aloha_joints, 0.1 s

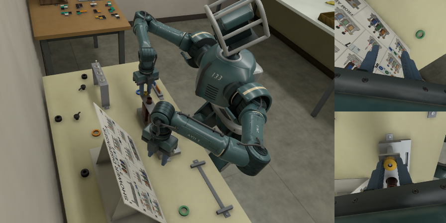R joints 107 43 -96 123 -76 89 160, 357 -137 147, 0 0 -100, -99 -15 0, 26. L joints 107 53 -86 93 101 -107 -107, 470 292 231, 1 0 -100, -53 85 0, 47. Torso joints 292. Base. Camera 724 798 995, -34 -64 -69, -92 39 9
[1.872, 0.931, -1.509, 1.616, 1.767, -1.861, -1.868, 0.43, 1.874, 0.758, -1.668, 2.139, -1.321, 1.548, 2.785, 0.24, 0.292, 0.000, 0.000, 0.000]

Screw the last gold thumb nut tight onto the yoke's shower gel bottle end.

[1.872, 0.930, -1.509, 1.614, 1.767, -1.861, -1.869, 0.43, 1.875, 0.751, -1.674, 2.138, -1.329, 1.547, 2.834, 0.00, 0.292, 0.000, 0.000, 0.000]
